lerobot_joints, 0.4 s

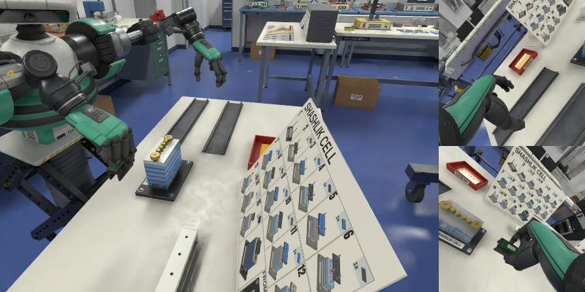R joints 130 71 -107 139 73 -73 64, 415 -170 161, 0 -1 -100, 99 13 0, 11, tips 15 28 124, 16 63 125, 7 45 63, -10 42 56, -22 42 51. L joints 107 98 -80 131 87 -70 23, 415 321 183, 0 0 -100, -98 21 0, 77, tips 15 -1 124, 24 -93 125, 7 -93 126, -10 -40 66, -22 -39 59. Torso joints 230. Base. Camera 777 -516 496, -30 78 -54, 93 36 0
{"right_j1.pos": 129.9, "right_j2.pos": 71.0, "right_j3.pos": -107.4, "right_j4.pos": 139.4, "right_j5.pos": 73.3, "right_j6.pos": -73.1, "right_j7.pos": 64.2, "right_grip.pos": 11, "right_thumb_x.pos": 15.0, "right_thumb_y.pos": 27.8, "right_thumb_z.pos": 124.2, "right_index_x.pos": 16.0, "right_index_y.pos": 63.2, "right_index_z.pos": 125.3, "right_middle_x.pos": 6.8, "right_middle_y.pos": 44.5, "right_middle_z.pos": 63.1, "right_ring_x.pos": -10.0, "right_ring_y.pos": 42.2, "right_ring_z.pos": 55.9, "right_little_x.pos": -22.0, "right_little_y.pos": 41.9, "right_little_z.pos": 51.0, "left_j1.pos": 106.9, "left_j2.pos": 97.8, "left_j3.pos": -80.4, "left_j4.pos": 131.0, "left_j5.pos": 87.4, "left_j6.pos": -70.3, "left_j7.pos": 23.2, "left_grip.pos": 80, "left_thumb_x.pos": 14.9, "left_thumb_y.pos": -0.9, "left_thumb_z.pos": 124.4, "left_index_x.pos": 24.1, "left_index_y.pos": -92.5, "left_index_z.pos": 125.3, "left_middle_x.pos": 6.7, "left_middle_y.pos": -92.6, "left_middle_z.pos": 125.6, "left_ring_x.pos": -9.8, "left_ring_y.pos": -40.5, "left_ring_z.pos": 65.6, "left_little_x.pos": -21.6, "left_little_y.pos": -38.8, "left_little_z.pos": 59.4, "t1.pos": 229.6, "forward.pos": 0.0, "left.pos": 0.0, "turn_left.pos": 0.0}

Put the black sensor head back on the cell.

{"right_j1.pos": 128.2, "right_j2.pos": 49.6, "right_j3.pos": -105.0, "right_j4.pos": 134.0, "right_j5.pos": 72.9, "right_j6.pos": -74.3, "right_j7.pos": 80.6, "right_grip.pos": 0, "right_thumb_x.pos": 16.9, "right_thumb_y.pos": 45.2, "right_thumb_z.pos": 119.1, "right_index_x.pos": 18.3, "right_index_y.pos": 46.5, "right_index_z.pos": 119.4, "right_middle_x.pos": 6.8, "right_middle_y.pos": 44.6, "right_middle_z.pos": 63.0, "right_ring_x.pos": -10.5, "right_ring_y.pos": 41.8, "right_ring_z.pos": 56.5, "right_little_x.pos": -21.6, "right_little_y.pos": 41.9, "right_little_z.pos": 50.9, "left_j1.pos": 107.0, "left_j2.pos": 97.8, "left_j3.pos": -80.3, "left_j4.pos": 131.0, "left_j5.pos": 87.5, "left_j6.pos": -70.3, "left_j7.pos": 23.2, "left_grip.pos": 80, "left_thumb_x.pos": 15.0, "left_thumb_y.pos": -0.3, "left_thumb_z.pos": 124.4, "left_index_x.pos": 24.1, "left_index_y.pos": -92.7, "left_index_z.pos": 125.3, "left_middle_x.pos": 6.7, "left_middle_y.pos": -92.8, "left_middle_z.pos": 125.6, "left_ring_x.pos": -9.9, "left_ring_y.pos": -40.8, "left_ring_z.pos": 64.9, "left_little_x.pos": -21.4, "left_little_y.pos": -38.8, "left_little_z.pos": 59.4, "t1.pos": 229.3, "forward.pos": 0.1, "left.pos": 0.0, "turn_left.pos": 0.0}
